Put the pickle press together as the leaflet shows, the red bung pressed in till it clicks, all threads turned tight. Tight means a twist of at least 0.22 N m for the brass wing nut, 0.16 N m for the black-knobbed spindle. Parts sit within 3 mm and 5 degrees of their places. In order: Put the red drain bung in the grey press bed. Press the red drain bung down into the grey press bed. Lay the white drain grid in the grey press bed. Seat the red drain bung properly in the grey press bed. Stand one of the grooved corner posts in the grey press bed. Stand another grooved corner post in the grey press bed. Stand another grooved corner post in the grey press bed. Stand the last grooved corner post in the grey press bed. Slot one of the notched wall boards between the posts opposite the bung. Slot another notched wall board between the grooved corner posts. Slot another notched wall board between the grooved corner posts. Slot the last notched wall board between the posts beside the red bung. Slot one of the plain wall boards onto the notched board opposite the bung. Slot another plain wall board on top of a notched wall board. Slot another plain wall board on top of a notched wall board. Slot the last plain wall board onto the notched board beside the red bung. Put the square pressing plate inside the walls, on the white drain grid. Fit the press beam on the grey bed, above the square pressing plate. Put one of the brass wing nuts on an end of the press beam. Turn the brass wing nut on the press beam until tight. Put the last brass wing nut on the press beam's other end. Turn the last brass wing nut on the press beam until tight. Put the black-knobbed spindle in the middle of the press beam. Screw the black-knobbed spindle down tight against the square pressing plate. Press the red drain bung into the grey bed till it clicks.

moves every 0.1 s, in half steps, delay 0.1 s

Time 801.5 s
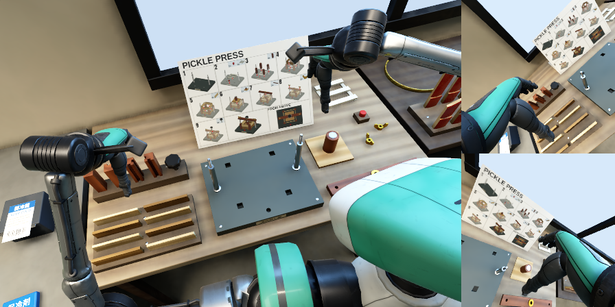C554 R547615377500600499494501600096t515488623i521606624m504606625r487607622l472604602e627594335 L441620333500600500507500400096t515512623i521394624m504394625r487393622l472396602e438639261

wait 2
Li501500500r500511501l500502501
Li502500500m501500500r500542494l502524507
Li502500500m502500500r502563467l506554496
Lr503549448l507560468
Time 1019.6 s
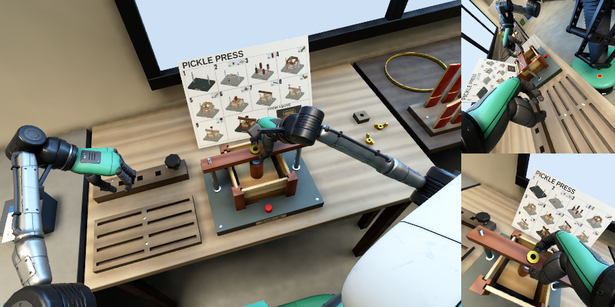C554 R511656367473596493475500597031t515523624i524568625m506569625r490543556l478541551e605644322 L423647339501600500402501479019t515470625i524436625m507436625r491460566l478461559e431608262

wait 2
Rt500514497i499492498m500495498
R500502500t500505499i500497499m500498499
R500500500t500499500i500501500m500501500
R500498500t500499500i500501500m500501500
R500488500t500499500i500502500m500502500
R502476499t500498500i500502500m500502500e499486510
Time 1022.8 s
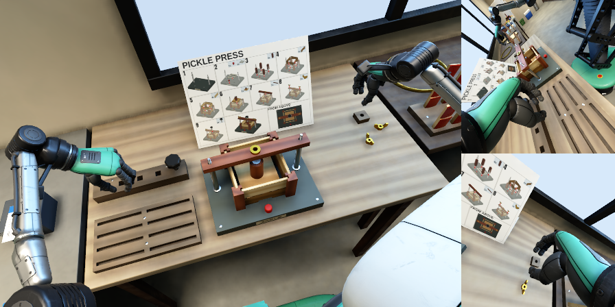C554 R592653408494600499493500600033t515523624i523571626m507571626r490540566l478539560e644631318 L423647339501600500402501479019t515470625i524436625m507436625r491460566l478461559e431608262

R602562521502506492500
R576584517500504493500
R551596511500504496500
R528602507
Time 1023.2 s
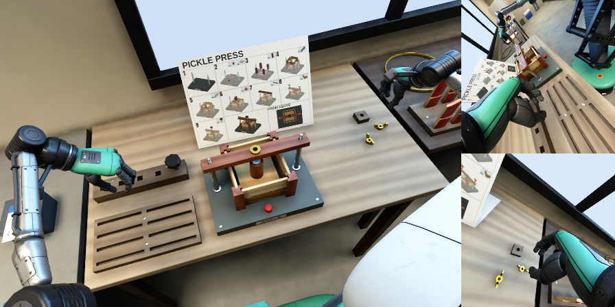C554 R614665412499600500497500600033t515523624i523571626m507571626r490540566l478539560e651631313 L423647339501600500402501479019t515470625i524436625m507436625r491460566l478461559e431608262

R513596502e495520489
R503574501502500499500
R502548499
R499524498
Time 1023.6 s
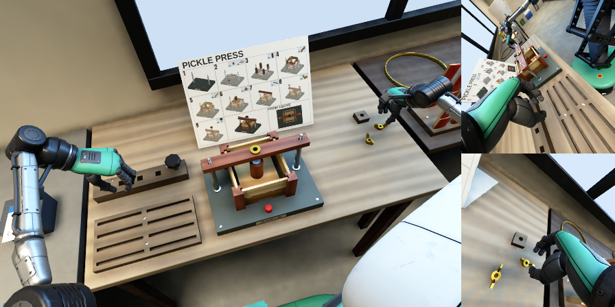C554 R618684413500600500498500600033t515523624i523571626m507571626r490540566l478539560e650635310 L423647339501600500402501479019t515470625i524436625m507436625r491460566l478461559e431608262

hold
hold
hold
R500500500
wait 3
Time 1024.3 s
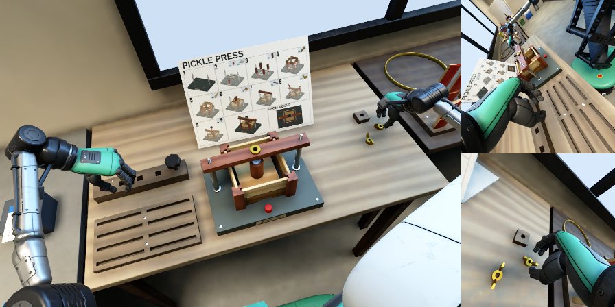C554 R618687413501600500498500600033t515523624i523571626m507571626r490540566l478539560e649636310 L423647339501600500402501479019t515470625i524436625m507436625r491460566l478461559e431608262

R497516499
R497534499
R499542498
R502532499
R500518500
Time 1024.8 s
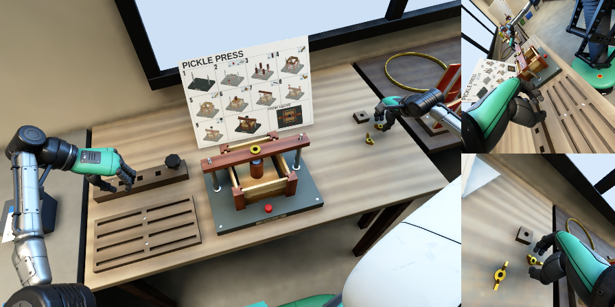C554 R617692413501600500498500600033t515523624i523571626m507571626r490540566l478539560e648638310 L423647339501600500402501479019t515470625i524436625m507436625r491460566l478461559e431608262

R500506500
R500500500
hold
Rt500502501i500496500m500497500
Rt500504501i500494500m500494500
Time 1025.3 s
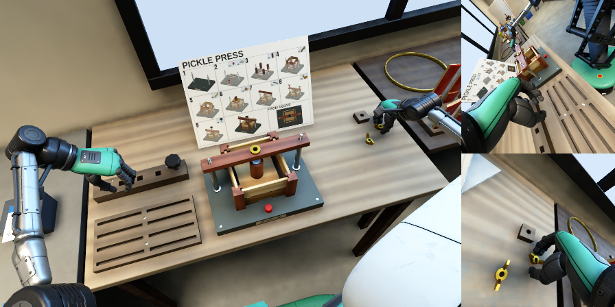C554 R617695413501600500498500600033t515523624i523571626m507571626r490540566l478539560e647638310 L423647339501600500402501479019t515470625i524436625m507436625r491460566l478461559e431608262

Rt500505500i500494500
Rt500506500i500494500m500494500
Rt500506500i500494500m500494500
Ri500494500m500494500
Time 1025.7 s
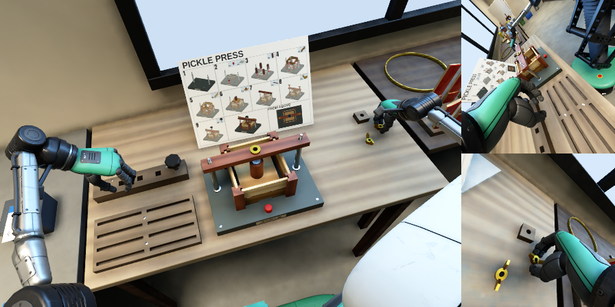C554 R617695413501600500498500600021t515528625i523564626m507565626r490540566l478539560e647638310 L423647339501600500402501479019t515470625i524436625m507436625r491460566l478461559e431608262

Rt500505500i500494500m500494500
Rt500501499i500499499m500494499
Rt500506498i500497499m500498499l501500499
Rt501511497i499496498m499498498r500501498l501500498
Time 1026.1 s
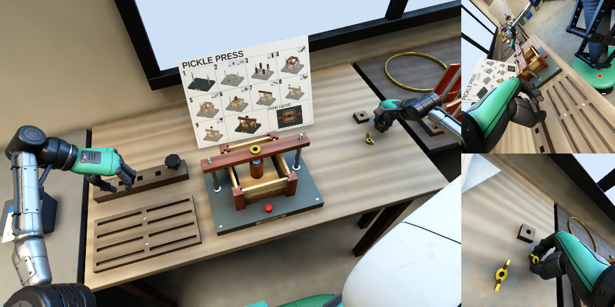C554 R617695413501600500498500600013t515530625i524559626m507559626r490540566l478539560e647638310 L423647339501600500402501479019t515470625i524436625m507436625r491460566l478461559e431608262

R500496500t501512497m499498498r500500497l501500497
R500480500t501508498r500500497
R497456499m500496498r500500497l500500497
R483428499500496500500r500500497
